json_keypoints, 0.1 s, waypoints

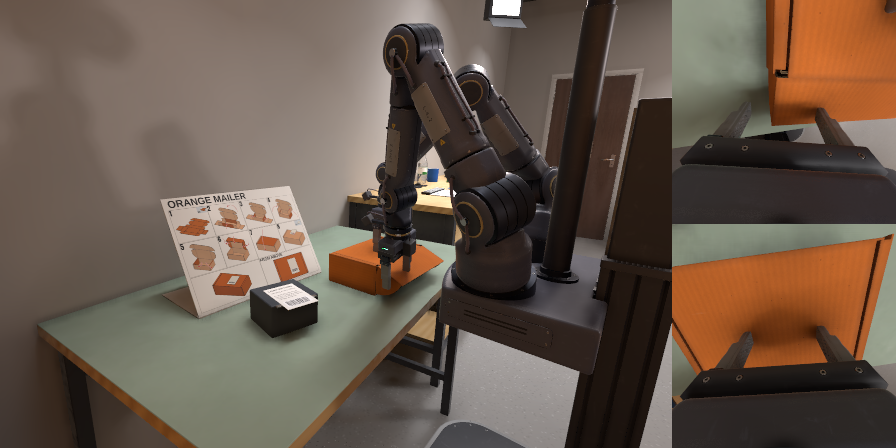R 436 -41 100, 1 0 -100, 0 -100 0, 89. L 311 96 71, 8 -21 -97, -1 -98 21, 90. Base. Camera -135 883 415, 63 -75 -23, -76 -65 2
{"right": {"points": [433.9, -41.0, 219.6, 435.8, 13.3, 99.5, 435.4, -95.5, 99.7]}, "left": {"points": [301.6, 121.4, 187.6, 310.4, 42.6, 82.2, 311.1, 150.0, 59.1]}, "base": [0.0, 0.0, 0.000]}

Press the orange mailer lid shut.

{"right": {"points": [431.3, -42.4, 212.3, 431.4, 11.4, 92.0, 431.4, -97.6, 92.6]}, "left": {"points": [302.5, 107.6, 168.8, 317.8, 42.8, 55.0, 318.5, 151.8, 45.6]}, "base": [-0.3, -0.2, 0.000]}
